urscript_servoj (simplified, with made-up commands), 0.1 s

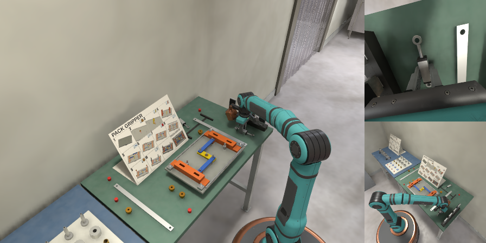R joints 37 0 110 -1 70 -38, 521 -348 17, -1 -1 -100, -2 100 -1, 21. Base. Camera -21 850 1130, 50 -59 -63, -77 -63 -2
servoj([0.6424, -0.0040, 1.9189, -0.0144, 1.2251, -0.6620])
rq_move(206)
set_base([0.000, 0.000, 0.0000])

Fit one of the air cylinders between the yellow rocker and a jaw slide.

servoj([0.6326, -0.0271, 1.8677, -0.0134, 1.3025, -0.5421])
rq_move(235)
